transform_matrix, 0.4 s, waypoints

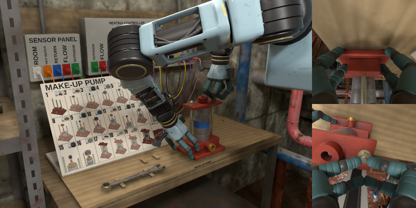R 344 -105 197, 0 0 -100, -6 -100 0, 7, tips 19 -11 108, 19 12 108, -19 6 107, -19 -6 107. L 394 15 43, -12 -53 -84, 97 -23 0, 73, tips 19 45 131, 19 -45 131, -19 -37 132, -19 37 133. Base. Camera -110 757 464, 63 -73 -28, -76 -65 0
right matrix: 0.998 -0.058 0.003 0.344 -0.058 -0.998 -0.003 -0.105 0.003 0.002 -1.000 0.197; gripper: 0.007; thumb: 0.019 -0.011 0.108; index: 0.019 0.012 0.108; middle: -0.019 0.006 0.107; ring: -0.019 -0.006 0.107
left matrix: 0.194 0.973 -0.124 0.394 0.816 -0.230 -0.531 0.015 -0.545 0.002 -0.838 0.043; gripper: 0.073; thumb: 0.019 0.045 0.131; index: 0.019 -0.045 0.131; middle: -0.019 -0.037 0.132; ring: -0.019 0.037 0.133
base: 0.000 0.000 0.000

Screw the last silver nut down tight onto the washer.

right matrix: 0.864 -0.503 -0.002 0.347 -0.503 -0.864 0.005 -0.096 -0.004 -0.003 -1.000 0.197; gripper: 0.000; thumb: 0.019 -0.006 0.105; index: 0.019 0.002 0.101; middle: -0.019 0.000 0.102; ring: -0.019 0.000 0.102
left matrix: 0.194 0.973 -0.124 0.394 0.816 -0.231 -0.530 0.015 -0.544 0.002 -0.839 0.042; middle: -0.019 -0.019 0.130; ring: -0.019 0.018 0.130
